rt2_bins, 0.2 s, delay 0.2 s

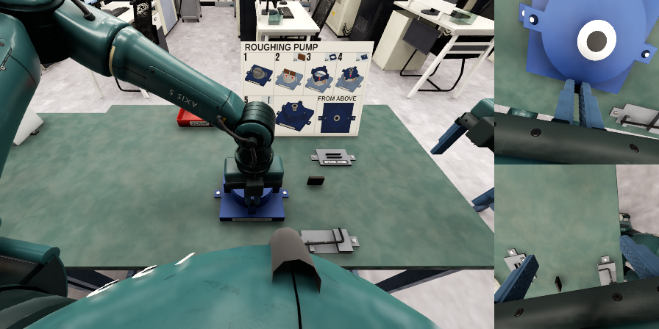R 407 -338 195, 0 0 -100, -99 -17 0, 110. L 355 43 79, -1 0 -100, 22 -98 0, 9. Base. Head 10 49. Camera 107 13 487, 65 11 -75, 17 -99 0

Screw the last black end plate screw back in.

0 128 128 128 128 128 128 0 128 128 128 127 127 37 255 128 128 128 128 128
